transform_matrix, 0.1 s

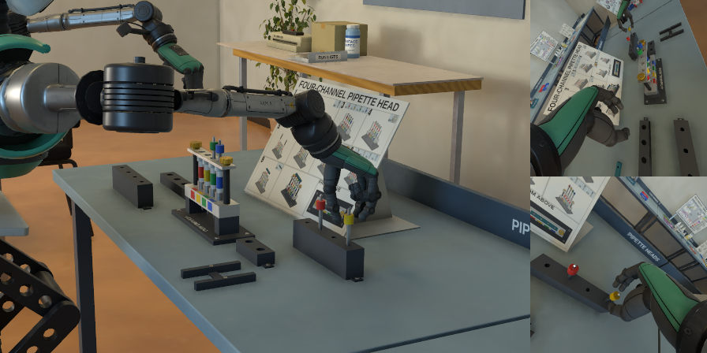R 572 -366 113, 1 0 -100, 100 0 1, 30, tips 15 24 125, 24 69 126, 6 70 126, -10 40 66, -22 39 60. L 489 220 220, 0 0 -100, -49 87 0, 37, tips 15 -21 124, 24 -73 125, 6 -73 125, -10 -40 66, -21 -39 60. Base. Camera -206 -1621 548, 43 87 -24, 90 -44 0
right matrix: 0.001 1.000 0.012 0.572 1.000 -0.001 0.001 -0.366 0.001 0.012 -1.000 0.113; gripper: 0.030; thumb: 0.015 0.024 0.125; index: 0.024 0.069 0.126; middle: 0.006 0.070 0.126; ring: -0.010 0.040 0.066; little: -0.022 0.039 0.060
left matrix: -0.872 -0.489 -0.001 0.489 -0.489 0.872 0.001 0.220 0.000 0.001 -1.000 0.220; gripper: 0.037; thumb: 0.015 -0.021 0.124; index: 0.024 -0.073 0.125; middle: 0.006 -0.073 0.125; ring: -0.010 -0.040 0.066; little: -0.021 -0.039 0.060
base: 0.000 0.000 0.000

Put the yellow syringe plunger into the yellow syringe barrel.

right gripper: 0.022; thumb: 0.015 0.030 0.125; index: 0.024 0.063 0.126; middle: 0.006 0.064 0.126
left thumb: 0.016 -0.021 0.125; middle: 0.006 -0.072 0.125
